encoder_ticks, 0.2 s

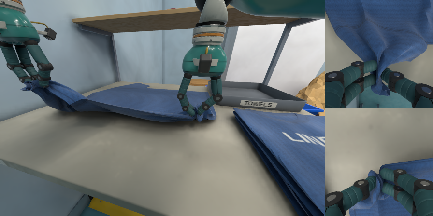R joints 93 33 -62 97 79 -98 -9, 460 0 80, -1 1 -100, 1 100 1, 3, tips 0 -10 144, 12 10 145, -12 10 145. L joints 127 -1 111 120 -97 -85 -1, 390 406 145, 0 0 -100, 0 -100 0, 3, tips 0 10 143, 12 -10 145, -12 -10 145. Torso joints 423. Base. Head 14 26. Camera 191 23 207, 87 22 -43, 25 -97 0
3110,2427,1343,3149,2942,935,1944,3,0,-10,144,12,10,145,-12,10,145,3491,2037,3314,3410,947,1083,2036,3,0,10,143,12,-10,145,-12,-10,145,423,0,0,2048,2210,2341

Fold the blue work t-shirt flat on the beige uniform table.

3120,2425,1347,3124,2947,931,1926,0,0,0,139,12,3,142,-12,2,142,3498,2044,3300,3361,930,1067,2079,0,0,0,139,12,-2,142,-12,-2,142,423,0,0,2048,2209,2340
